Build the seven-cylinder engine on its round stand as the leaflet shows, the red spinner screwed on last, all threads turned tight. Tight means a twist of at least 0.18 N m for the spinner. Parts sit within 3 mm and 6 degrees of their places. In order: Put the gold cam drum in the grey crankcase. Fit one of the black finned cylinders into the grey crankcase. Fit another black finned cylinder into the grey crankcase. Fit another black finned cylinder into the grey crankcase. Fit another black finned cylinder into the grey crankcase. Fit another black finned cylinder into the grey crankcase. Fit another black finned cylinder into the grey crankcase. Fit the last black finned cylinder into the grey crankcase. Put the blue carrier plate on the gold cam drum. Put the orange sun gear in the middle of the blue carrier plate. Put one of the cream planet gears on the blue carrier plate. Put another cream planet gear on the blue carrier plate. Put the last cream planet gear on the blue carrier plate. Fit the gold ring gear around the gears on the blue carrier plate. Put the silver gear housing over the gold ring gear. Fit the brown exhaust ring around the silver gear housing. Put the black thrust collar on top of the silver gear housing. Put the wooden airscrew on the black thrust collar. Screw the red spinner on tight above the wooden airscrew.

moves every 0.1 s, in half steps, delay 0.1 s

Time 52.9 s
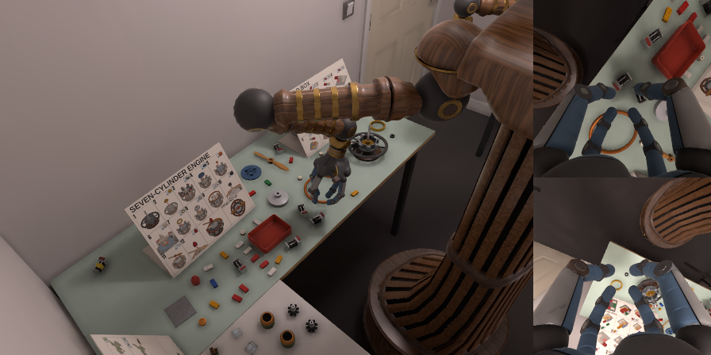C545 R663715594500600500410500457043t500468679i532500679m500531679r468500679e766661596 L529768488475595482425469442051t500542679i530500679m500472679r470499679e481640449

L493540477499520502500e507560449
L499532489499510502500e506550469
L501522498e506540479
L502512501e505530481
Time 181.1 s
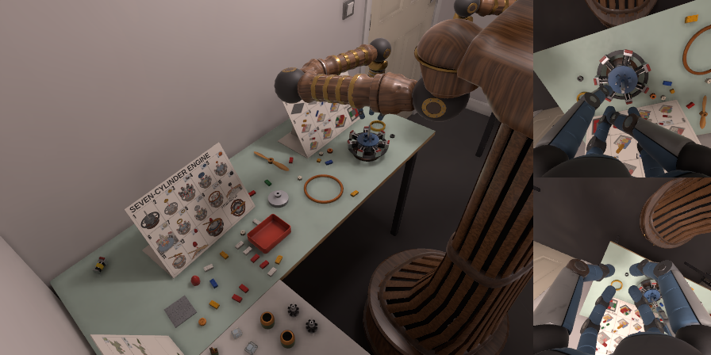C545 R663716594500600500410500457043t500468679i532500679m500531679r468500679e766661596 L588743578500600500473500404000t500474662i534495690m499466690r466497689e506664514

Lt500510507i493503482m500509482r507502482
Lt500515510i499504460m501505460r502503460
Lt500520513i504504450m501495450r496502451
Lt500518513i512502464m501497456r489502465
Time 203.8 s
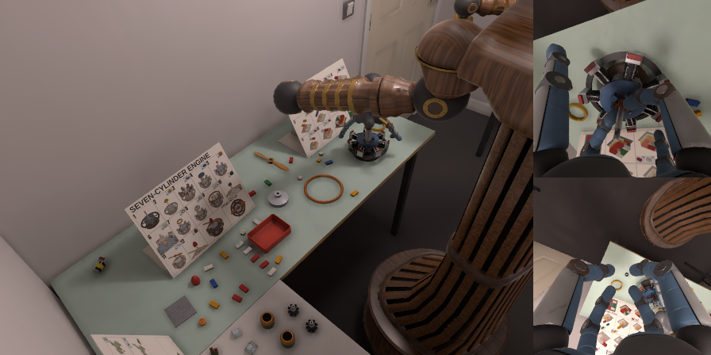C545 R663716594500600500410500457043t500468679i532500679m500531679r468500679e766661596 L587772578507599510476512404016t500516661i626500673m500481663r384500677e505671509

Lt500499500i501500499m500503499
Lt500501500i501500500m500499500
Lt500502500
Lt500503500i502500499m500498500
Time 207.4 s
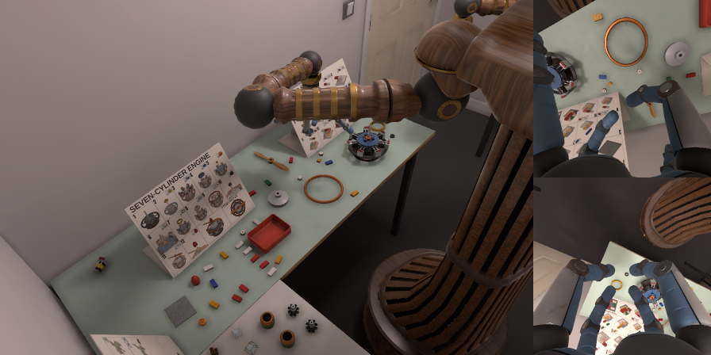C545 R663715594500600500410500457043t500468679i532500679m500531679r468500679e766661596 L523736547503600503463504407026t500523663i646500657m500477663r354500657e481641451

L457606477499504504500e503552492
L471604485499504504500
L482596491499504504500
L492586494
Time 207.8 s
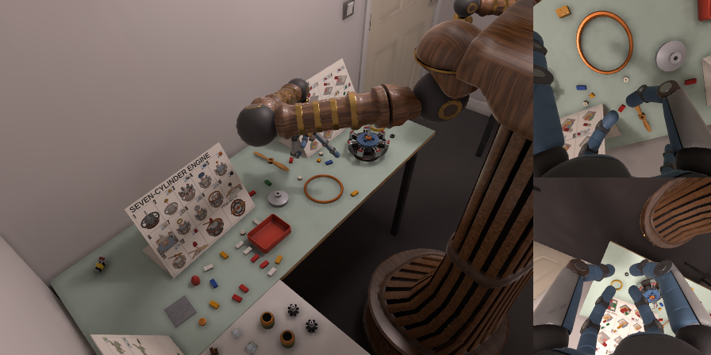C545 R663715594500600500410500457043t500468679i532500679m500531679r468500679e766662596 L512758542502600501460502409026t500523663i646500657m500477663r354500657e482652447

L498574496500502503500
L500560497e506532518
L501548498
L501532498
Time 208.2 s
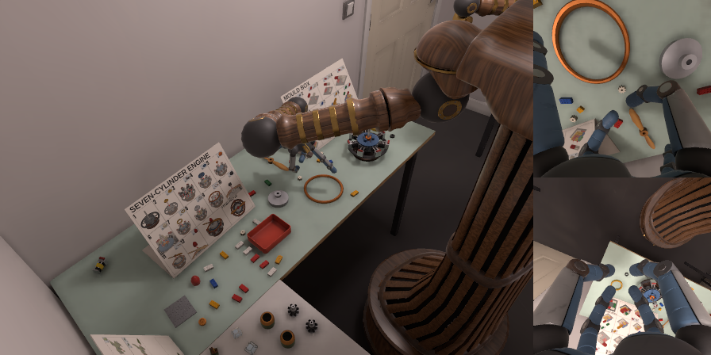C545 R663715594500600500410500457043t500468679i532500679m500531679r468500679e766661596 L510777541501600500458500409026t500523663i646500657m500477663r354500657e484663450

L501520498
L501510498
L501504498
L501500498
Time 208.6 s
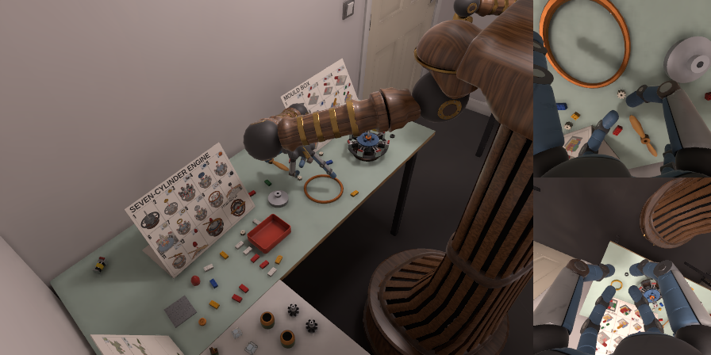C545 R663715594500600500410500457043t500468679i532500679m500531679r468500679e766662596 L510781541500600500458500409026t500523663i646500657m500477663r354500657e484665450

hold
hold
L502508501499502502500
L502520504
L502530504
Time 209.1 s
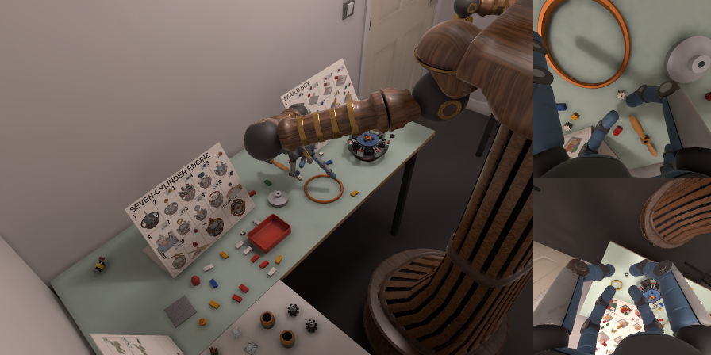C545 R663715594500600500410500457043t500468679i532500679m500531679r468500679e766662596 L510783541500600500457500410026t500523663i646500657m500477663r354500657e485667452

L500534503
L500532500
L500526497
L500516497
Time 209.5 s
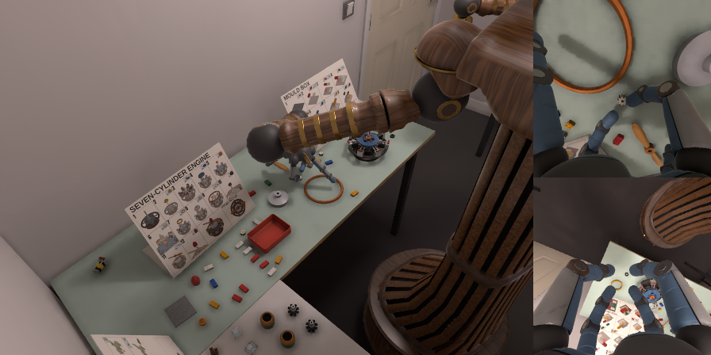C545 R663715594500600500410500457043t500468679i532500679m500531679r468500679e766662596 L510789542500600500457500410026t500523663i646500657m500477663r354500657e486671453

L501510498
L501506498
hold
hold
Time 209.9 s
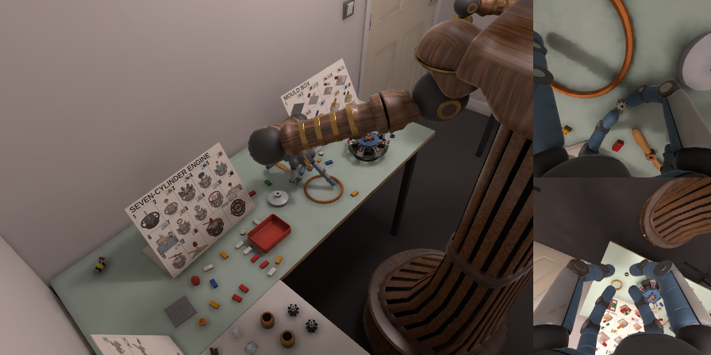C545 R663715594500600500410500457043t500468679i532500679m500531679r468500679e766662596 L510792542500600500457500410026t500523663i646500657m500477663r354500657e486673453

hold
Lt500495500m500505500
L501500498
Lt500495500m500505500
Lt500495500m500505500
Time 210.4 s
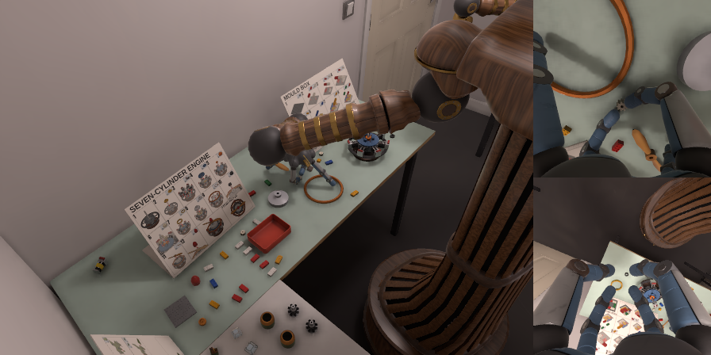C545 R663715594500600500410500457043t500468679i532500679m500531679r468500679e766662596 L510792542500600500457500410018t500518663i646500657m500481663r354500657e486673453

Lt500495500m500505500
Lt500495500m500505500
Lt500499499m500501499
Lt500498497i497500502m500504496r502500502
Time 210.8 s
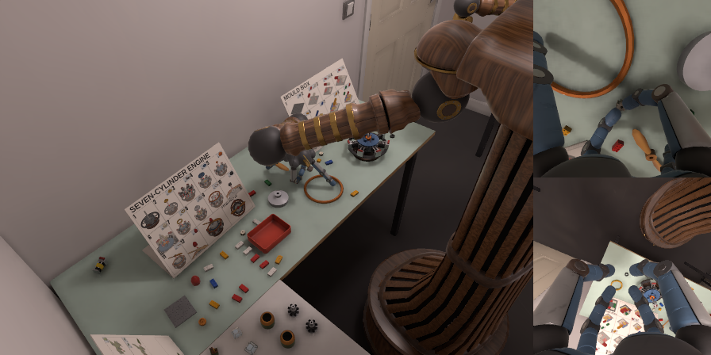C545 R663715594500600500410500457043t500468679i532500679m500531679r468500679e766662596 L510792542500600500457500410011t500514664i646500657m500484664r354500657e486673453

Lt500497496i494500505m500506495r507500506
Lt500497498i492500506r508500506
Li492500506r508500506
Lt500496498i492500506m500506497r508500506
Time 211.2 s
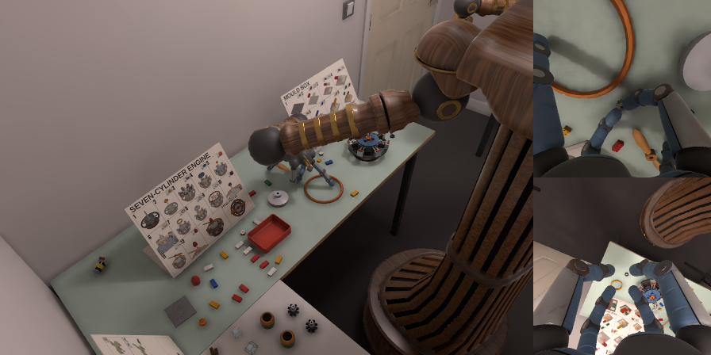C545 R663715594500600500410500457043t500468679i532500679m500531679r468500679e766662596 L510792542500600500457500410010t500514662i640500662m500485662r361500663e486673453

Li492500506m500507496r508500505
Lt500495497i492500505m500508495r508500505
Li492500505r508500505
L501496498i492500505r508500505
